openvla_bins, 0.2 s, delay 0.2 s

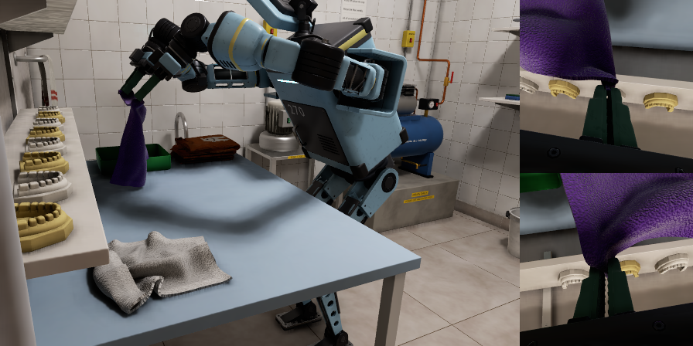R -384 -241 1126, -56 82 -15, 57 25 -78, 6. L -293 -192 962, -70 71 7, 20 28 -94, 2. Base. Camera 1129, 3 -96 -28

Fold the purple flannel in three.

128 128 128 128 128 128 17 128 127 128 128 128 128 2 128 128 128
